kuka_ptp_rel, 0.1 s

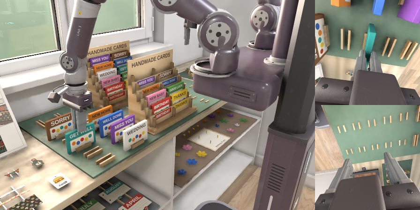R joints 9 17 16 110 0 37 -100, 411 -243 1021, 0 0 -100, 100 1 0, 70. L joints 33 55 3 101 -5 19 -118, 404 424 850, 0 4 -100, -100 0 0, 11. Torso joints 747. Base. Camera -298 857 1289, 59 -69 -42, -76 -65 1

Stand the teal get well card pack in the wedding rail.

L: PTP_REL {A1 -0.02, A2 -0.18, A3 -0.01, A4 0.14, A5 0.01, A6 0.04, A7 0.01}
L: GRIP(0.0)
